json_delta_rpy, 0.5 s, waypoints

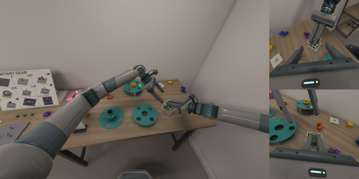R 592 -268 66, 68 48 -56, 58 -82 1, 19. L 601 -204 133, -18 -68 -71, -97 25 0, 100. Base. Head 0 41. Camera 140 -3 607, 75 0 -66, 0 -100 0

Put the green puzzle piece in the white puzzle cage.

{"right": {"position": {"x": 0.4, "y": 0.1, "z": -8.4}, "rotation": {"roll": -0.5, "pitch": 0.8, "yaw": 0.0}, "grip": 0.13}, "left": {"position": {"x": 0.0, "y": 0.0, "z": -0.1}}, "head": {"pan": -0.1, "tilt": 0.0}}
